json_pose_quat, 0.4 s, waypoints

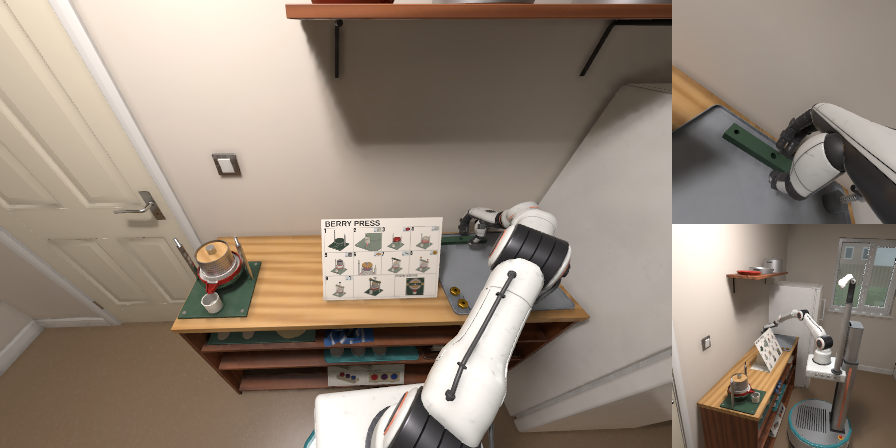R 712 -497 63, 12 -2 -99, 99 -3 12, 42, tips 21 35 176, 33 98 178, 9 98 178, -14 57 94, -31 56 85. Base. Camera 26 146 775, 75 -7 -65, -9 -100 0
{"arm": {"position": [0.712, -0.497, 0.063], "rotation": [0.048, 0.718, 0.693, 0.039], "gripper": 0.042, "thumb": [0.021, 0.035, 0.176], "index": [0.033, 0.098, 0.178], "middle": [0.009, 0.098, 0.178], "ring": [-0.014, 0.057, 0.094], "little": [-0.031, 0.056, 0.085]}, "base": [0.000, 0.000, 0.000]}

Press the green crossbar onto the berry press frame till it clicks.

{"arm": {"position": [0.720, -0.494, 0.063], "rotation": [0.052, 0.718, 0.693, 0.043], "middle": [0.009, 0.099, 0.178], "ring": [-0.015, 0.057, 0.094], "little": [-0.030, 0.056, 0.085]}}
